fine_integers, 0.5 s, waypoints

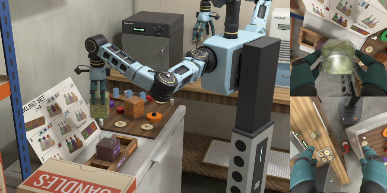R 348 -217 358, 0 0 -100, 0 100 0, 112, tips 19 -66 131, 19 66 131, -19 66 131, -19 -66 131. L 283 596 271, 0 -1 -100, 70 -71 1, 72, tips 19 43 130, 19 -45 131, -19 -45 131, -19 43 131. Base. Camera -855 1550 905, 62 -67 -40, -73 -68 0
34775,-21714,35818,-10,-31396,-9,11170,1857,-6584,13116,1857,6569,13122,-1857,6569,13122,-1857,-6569,13122,28290,59551,27068,29022,11849,-24,7190,1875,4315,13049,1857,-4496,13122,-1857,-4504,13122,-1857,4313,13120,0,0,0

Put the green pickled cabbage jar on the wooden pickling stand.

34713,-21794,35832,-10,-31414,-27,11170,1857,-6583,13117,1857,6567,13123,-1857,6567,13123,-1857,-6567,13123,18292,70775,29298,30320,8157,39,5747,1869,1006,12388,1857,506,11623,-1857,580,11617,-1857,-485,11705,-5,0,-1
